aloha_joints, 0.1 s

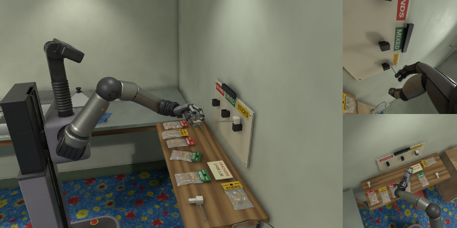R joints 148 6 23 100 -117 -91 103, 575 -227 198, 27 -84 -47, 55 -27 79, 27, tips 12 19 105, 20 59 105, 5 59 105, -8 34 55. Torso joints 582. Base. Camera 215 -1166 688, 23 88 -41, 96 -26 -2
[2.588, 0.104, 0.406, 1.740, -2.049, -1.582, 1.802, 0.33, 0.012, 0.019, 0.105, 0.020, 0.059, 0.105, 0.005, 0.059, 0.105, -0.008, 0.034, 0.055, 0.582, 0.000, 0.000, 0.000]

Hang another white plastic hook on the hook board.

[2.670, 0.282, 0.438, 1.796, -1.986, -1.456, 1.653, 0.33, 0.012, 0.019, 0.105, 0.020, 0.059, 0.105, 0.005, 0.059, 0.105, -0.009, 0.034, 0.054, 0.583, 0.000, 0.000, 0.000]
